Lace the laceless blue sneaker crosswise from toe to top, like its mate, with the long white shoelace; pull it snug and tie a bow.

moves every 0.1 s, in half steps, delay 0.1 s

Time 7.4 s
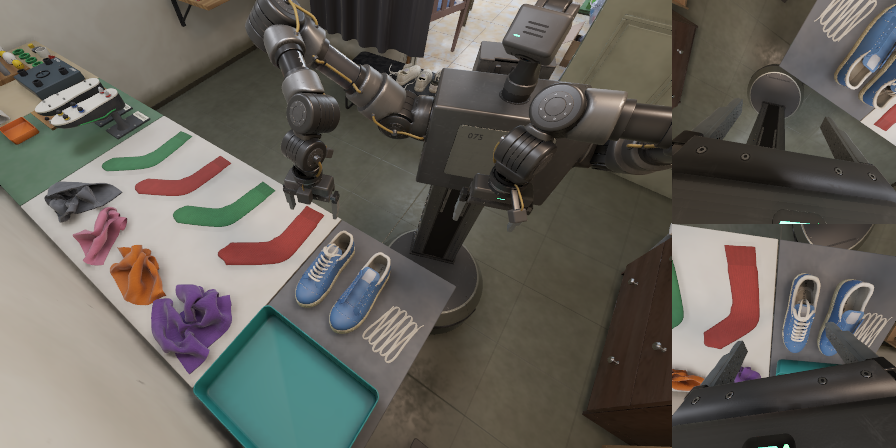C556 R478668377500600500595500470110e464575434 L579655355500600500405500530110e635573328

hold
B500500495
B500500484
B500500467
R497500504 B500500452
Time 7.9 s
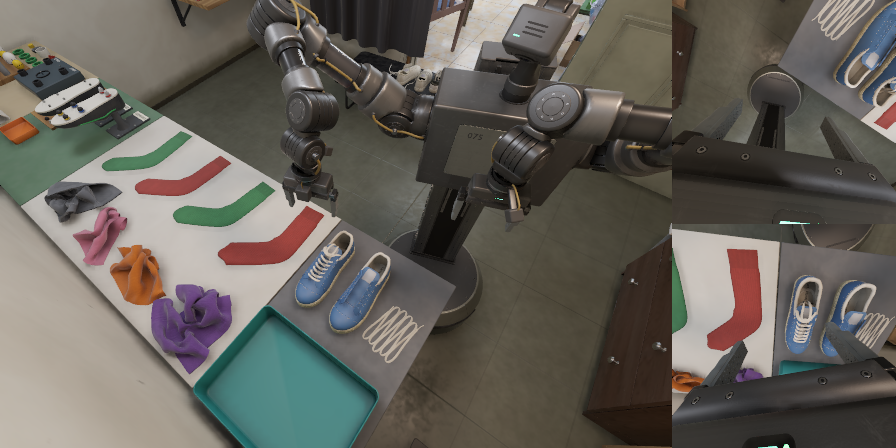C556 R477668380500600500594500467110e465575437 L577655356500600500406500533110e633573328

B500500439
R498500505 L497500504 B500500431
B500500427
B500500428
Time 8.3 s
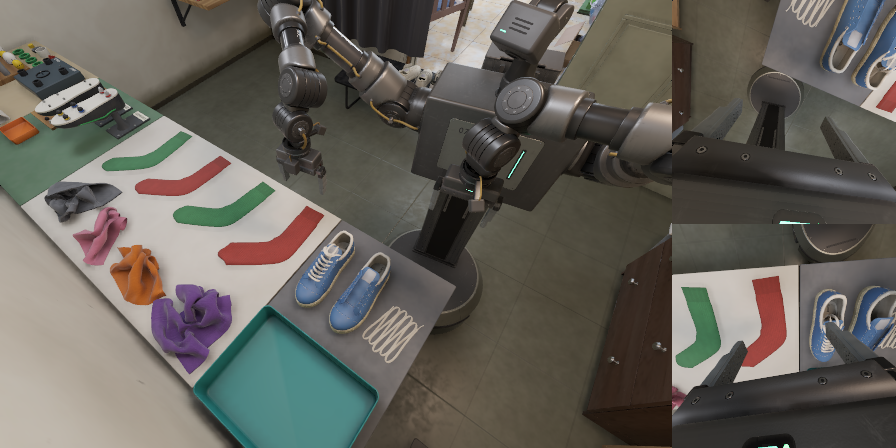C556 R470668404500600500587500451110e467576460 L564655362500600500413500549110e616573325

B500500432
B500500440
B500500453
R501500497 B500500468
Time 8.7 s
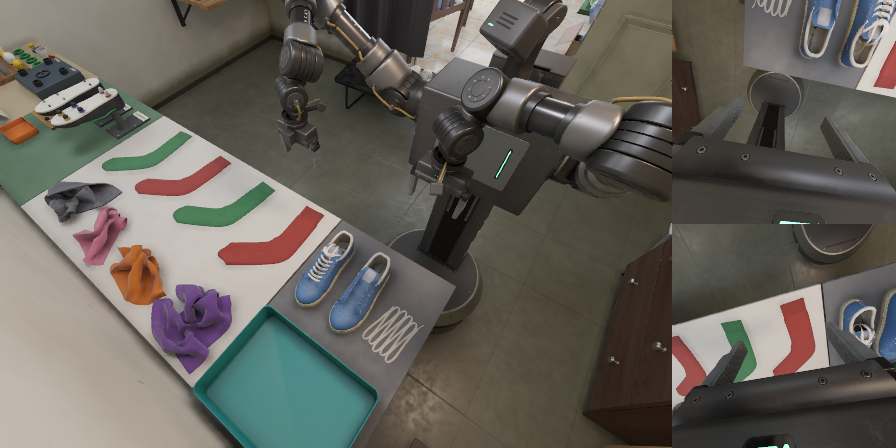C556 R467668430500600500577500436110e476576486 L552655371500600500423500564110e595573325

B500500485
R501498493 L503500496 B507500496
R502498495 B520500501
B532500501
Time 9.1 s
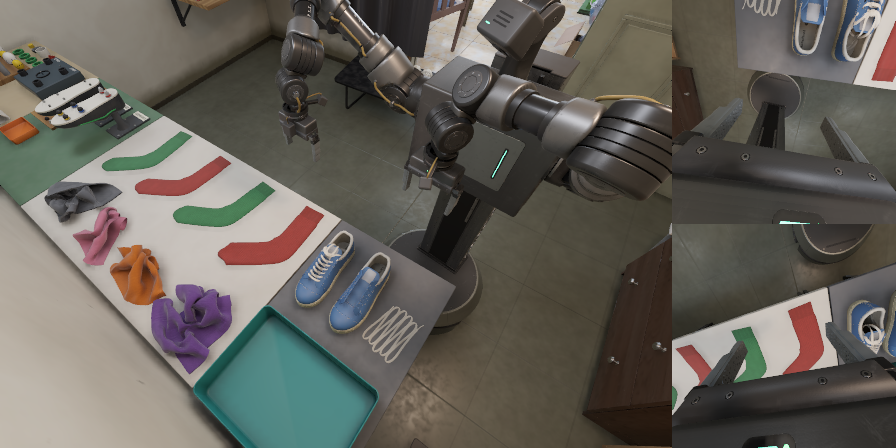C556 R467668435500600499574500432110e479576493 L549655373500600500426500568110e588573325

B533500501
B521500501
B508500504
B500500510
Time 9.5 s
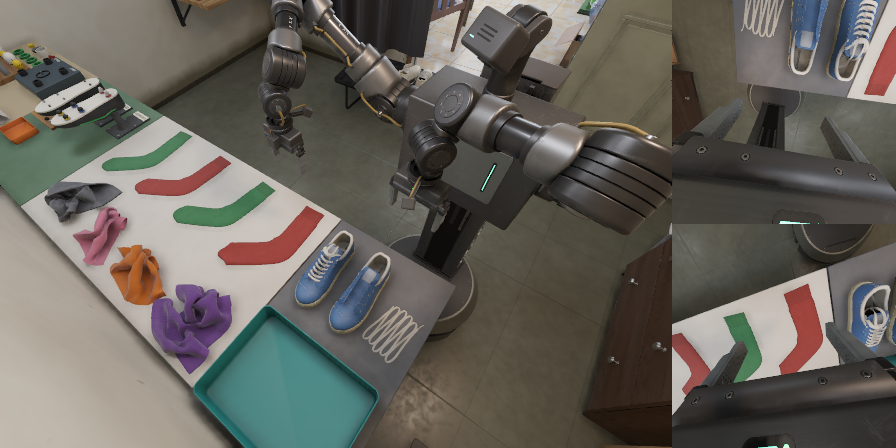C556 R457669424501600501574500433110e471575484 L539656362501600501426500567110e581573316

B498500514
B499500510
R494504492
hold
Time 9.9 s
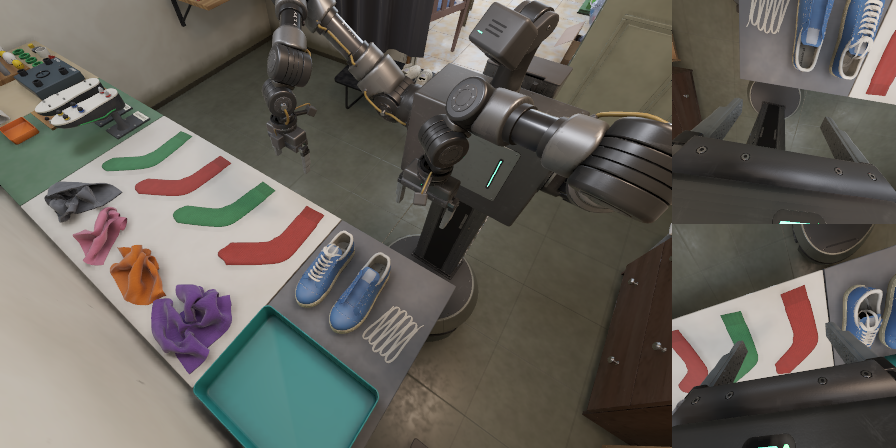C556 R460668423500600500576500435110e469575480 L544655363499600500424500565110e584572316

hold
hold
hold
hold
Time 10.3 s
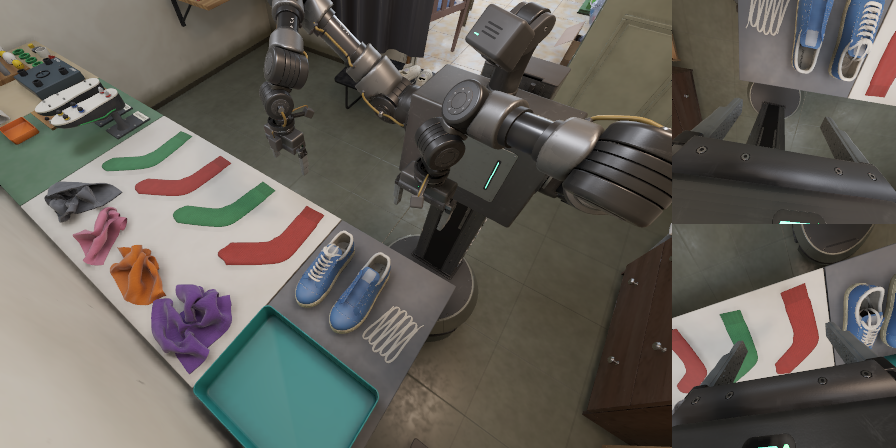C556 R459668422500600500576500435110e469575480 L543655363500600500424500565110e584573316

hold
hold
hold
L503498501
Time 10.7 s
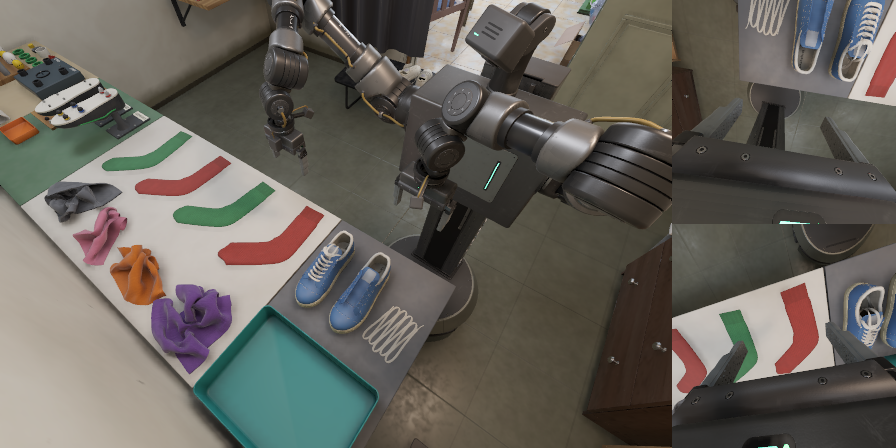C556 R459669422500600500576500435110e469575480 L543655362500600500424500565110e584573316

hold
R499490498e500490500 L499490498e500490500
R499474498e500474500 L500476500e500474500
R500460500e500460500 L500462500e500460500
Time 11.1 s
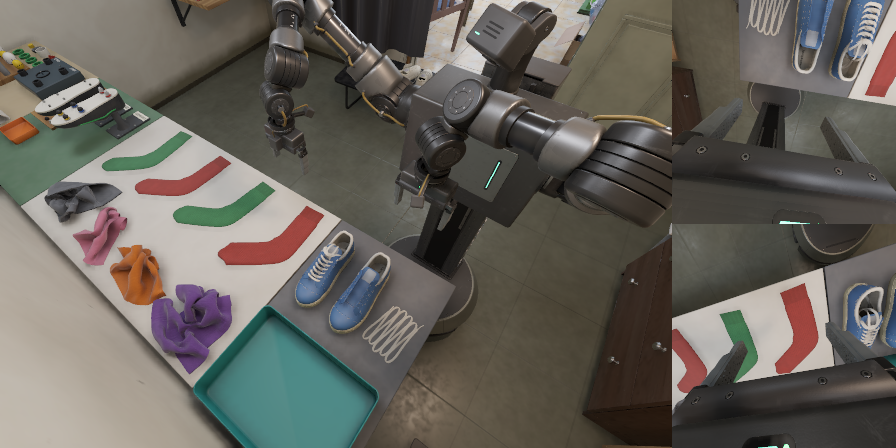C556 R459667422500600500576500435110e469575480 L543654362500600500424500565110e584572316

R503460501e500460500 L503462501e497460499
R503474501e498474501 L503474501e497474499
hold
hold
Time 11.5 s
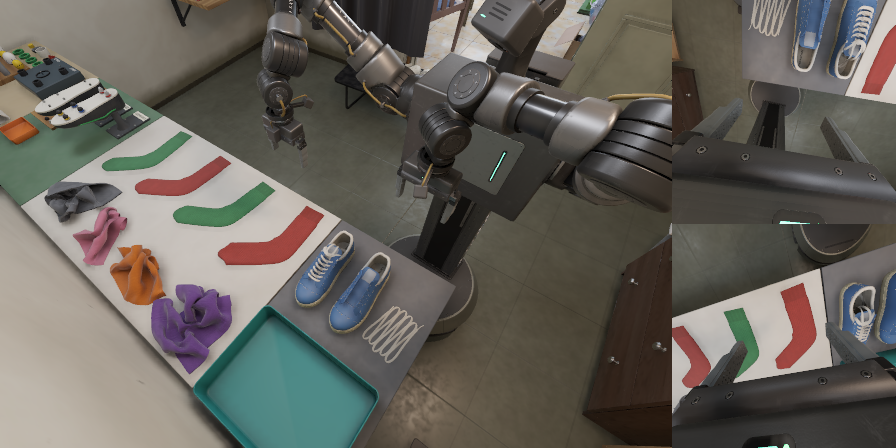C556 R459661422500600500576500435110e469568480 L543648363500600500424500565110e584565316

L497500499
hold
hold
hold
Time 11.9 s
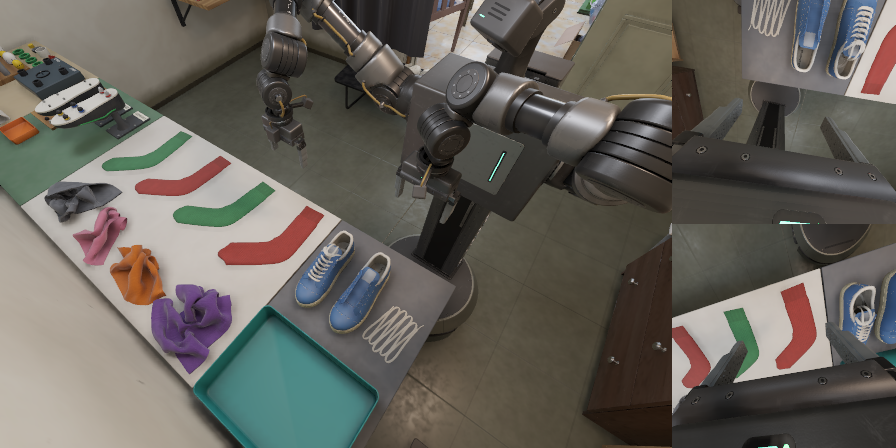C556 R459661422500600500576500435110e469568480 L543648362500600500424500565110e584565316

R500500500
R498502501497496499500
R496502502496492500500
R496502504493486499500e503508519
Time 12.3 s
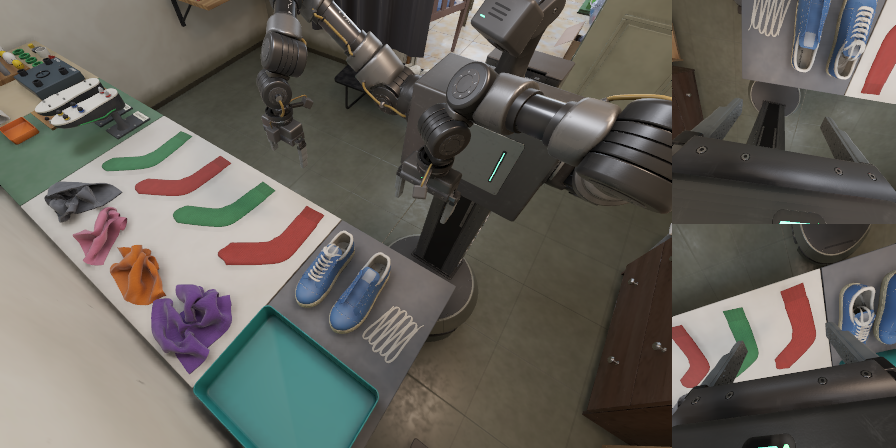C556 R459661422500600499577499436110e469568480 L543648362500600500424500565110e584565316

R494504505491482500500
R493506504489476501500
R493508504487472502500e503522537
R491510504483466502500e505524542
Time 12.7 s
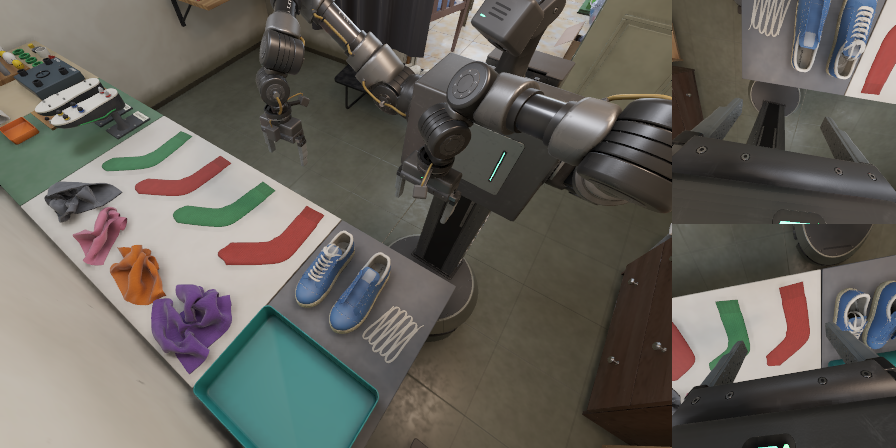C556 R458662423501600493585496447110e469571485 L543648362500600500424500565110e584565316

R490512503481462503500e504530549
R491514500479458506500e500538549
R494516496477454507500e501546551
R495518494476450510500e499552552
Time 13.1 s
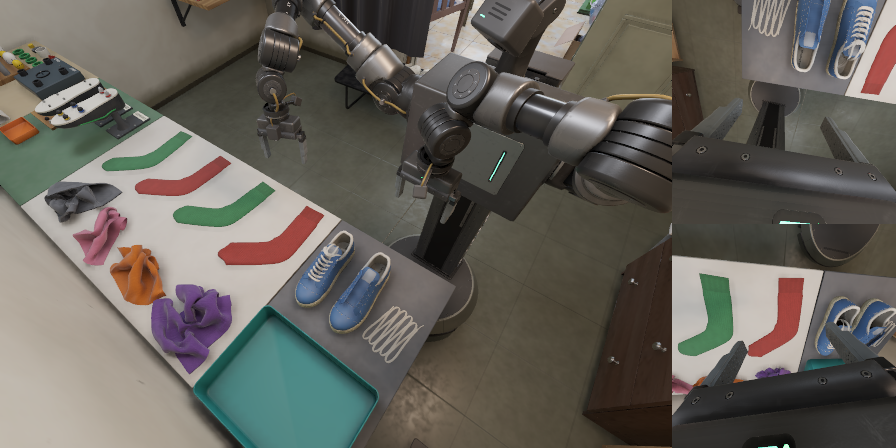C556 R456665423502598480596492472110e469577494 L543648363500600500424500565110e584565316

R496522487473446513500e498558550
R497522481472442516500e495562547
R501524475470438520500e493572544
R503524470469436522500e492574542
